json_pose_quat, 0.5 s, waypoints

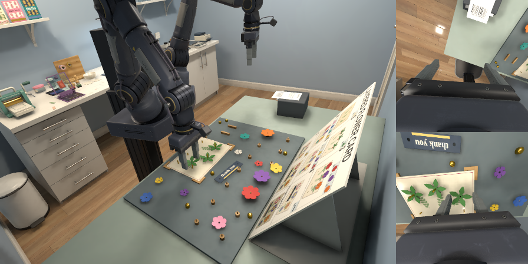R 362 -380 50, 0 0 -100, -27 -96 0, 50. L 469 162 228, 0 0 -100, 0 -100 0, 110. Base. Camera 653 -888 522, -37 76 -53, 92 36 -13
{"right": {"position": [0.362, -0.380, 0.050], "rotation": [0.000, -0.991, 0.137, 0.001], "gripper": 0.050}, "left": {"position": [0.469, 0.162, 0.228], "rotation": [0.001, -1.000, 0.000, 0.001], "gripper": 0.110}, "base": [0.000, 0.000, 0.000]}

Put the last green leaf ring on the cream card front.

{"right": {"position": [0.363, -0.379, 0.037], "rotation": [0.000, -0.991, 0.135, 0.001], "gripper": 0.048}, "left": {"rotation": [0.000, -1.000, 0.000, 0.000]}}
